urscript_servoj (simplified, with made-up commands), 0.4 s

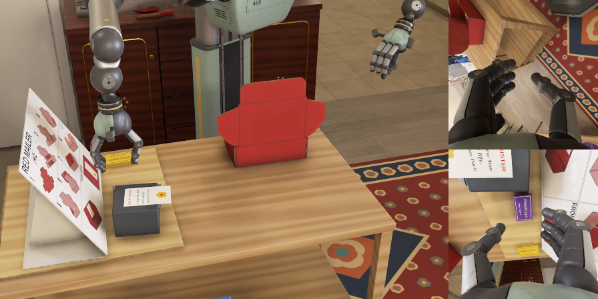R joints 25 98 -36 72 -82 10 -170, 330 -731 124, 2 0 -100, -51 -86 -1, 63, tips 0 -41 145, 23 39 147, 0 39 147, -23 39 147. L joints 92 73 -103 117 -50 22 53, 458 209 134, 5 -64 -77, -7 76 -64, 27, tips 0 23 145, 23 -21 147, 0 -21 146, -23 -21 146. Torso joints 690. Base. Camera 1524 -1366 934, -66 55 -51, 65 76 -2
right: servoj([0.4438, 1.7050, -0.6213, 1.2614, -1.4237, 0.1715, -2.9697])
right: rq_move(128)
right: set_thumb([0.000, -0.041, 0.145])
right: set_index([0.023, 0.039, 0.147])
right: set_middle([0.000, 0.039, 0.147])
right: set_ring([-0.023, 0.039, 0.147])
left: servoj([1.6143, 1.2823, -1.7909, 2.0468, -0.8662, 0.3868, 0.9331])
left: rq_move(201)
left: set_thumb([0.000, 0.023, 0.145])
left: set_index([0.023, -0.021, 0.147])
left: set_middle([0.000, -0.021, 0.146])
left: set_ring([-0.023, -0.021, 0.146])
set_torso([0.690])
set_base([0.000, 0.000, 0.0000])

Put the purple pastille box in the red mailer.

right: servoj([0.3799, 1.7055, -0.6421, 1.2721, -1.3410, 0.1981, -2.9462])
right: rq_move(115)
right: set_thumb([0.000, -0.045, 0.145])
right: set_index([0.023, 0.044, 0.147])
right: set_middle([0.000, 0.043, 0.147])
right: set_ring([-0.023, 0.044, 0.147])
left: servoj([1.6165, 1.2822, -1.7895, 2.0474, -0.8685, 0.3881, 0.9353])
left: set_middle([0.000, -0.021, 0.147])
left: set_ring([-0.023, -0.022, 0.147])
set_torso([0.689])
set_base([0.000, 0.000, -0.0002])
